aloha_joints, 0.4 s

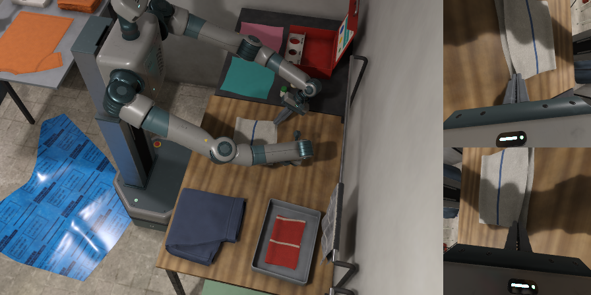R joints 66 10 -69 37 87 -103 -60, 653 -110 826, -50 21 -84, 86 0 -51, 3. L joints 66 11 -69 40 88 -103 -59, 649 116 826, -50 -22 -84, -86 0 52, 2. Torso joints 760. Base. Camera 690 -1095 2436, -14 53 -84, 97 23 -2
[1.150, 0.193, -1.207, 0.691, 1.539, -1.797, -1.032, 0.01, 1.159, 0.166, -1.209, 0.651, 1.524, -1.795, -1.055, 0.02, 0.760, 0.000, 0.000, 0.000]

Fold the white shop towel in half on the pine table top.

[1.154, 0.190, -1.206, 0.686, 1.539, -1.802, -1.034, 0.14, 1.164, 0.163, -1.209, 0.644, 1.525, -1.800, -1.058, 0.14, 0.760, 0.000, 0.000, 0.000]
